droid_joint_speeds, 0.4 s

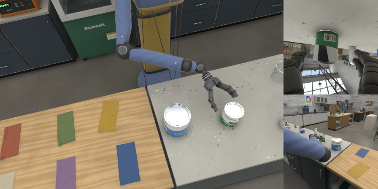R joints 48 17 -78 85 9 -45 -31, 959 178 104, 84 34 -43, -38 92 0, 145, tips 0 -85 177, 15 83 178, -15 83 178. Torso joints 929. Camera 1514 -382 1210, -56 5 -83, 22 97 -9

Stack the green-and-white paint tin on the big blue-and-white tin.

[-0.01, -0.03, -0.01, -0.08, 0.02, 0.05, -0.01, 0.05, 0.000, 0.000, 0.000, 0.000, 0.000, 0.000, 0.000, 0.000, 0.000, 0.000]
